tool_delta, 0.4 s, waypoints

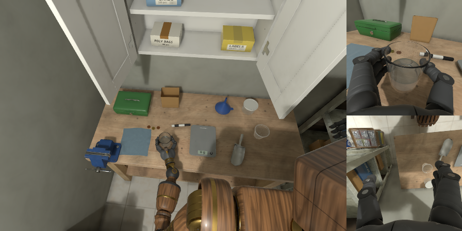R 726 696 330, 0 100 0, -99 0 11, 126, tips 0 -75 145, 23 74 147, 0 74 147, -23 74 147. L -82 1087 481, -23 14 96, 97 0 23, 65, tips 0 46 145, 23 -37 147, 0 -37 147, -23 -37 147. Camera 1145, -2 85 52, 100 2 0

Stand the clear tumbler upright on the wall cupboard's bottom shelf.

R500500500 L617531511452500507485t500470494i500519497m500519497r500519497
